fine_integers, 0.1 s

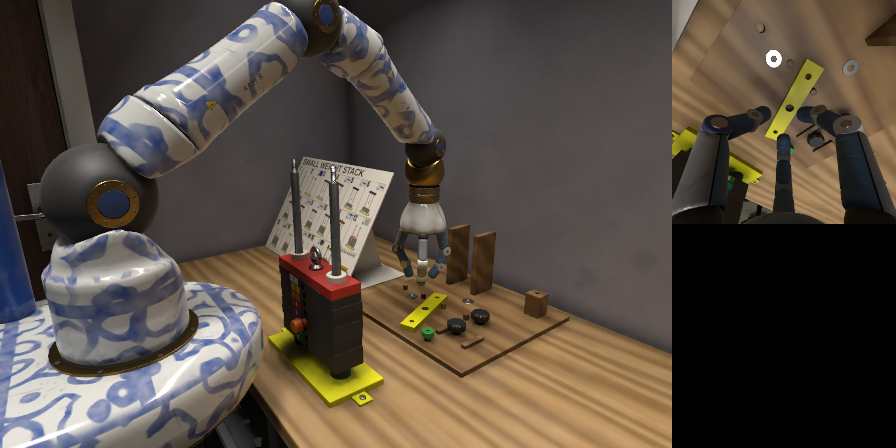R 594 69 92, -1 0 -100, 31 -95 0, 34, tips 0 -26 147, 22 13 147, -22 12 147. Base. Camera 31 -518 431, 51 81 -28, 84 -54 -3
59393,6917,9204,-30998,-4998,132,3447,0,-2556,14704,2159,1288,14653,-2188,1210,14677,0,0,0

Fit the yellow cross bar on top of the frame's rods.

60235,6400,7463,-30908,-5633,-2,3434,0,-2541,14698,2192,1280,14622,-2192,1210,14682,-3,2,1
